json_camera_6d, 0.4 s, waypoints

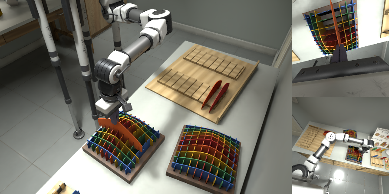R -112 85 824, -1 72 69, -58 56 -59, 1. Base. Camera 1631, 1 -72 -69
{"arm": {"position": [-0.112, 0.085, 0.824], "rotation": [0.812, 0.406, -0.419, -0.584, 0.559, -0.589], "gripper": 0.001}, "base": [0.000, 0.000, 0.000]}

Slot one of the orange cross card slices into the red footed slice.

{"arm": {"position": [-0.112, 0.107, 0.846], "rotation": [0.812, 0.406, -0.419, -0.583, 0.559, -0.589], "gripper": 0.000}, "base": [0.000, 0.000, 0.000]}
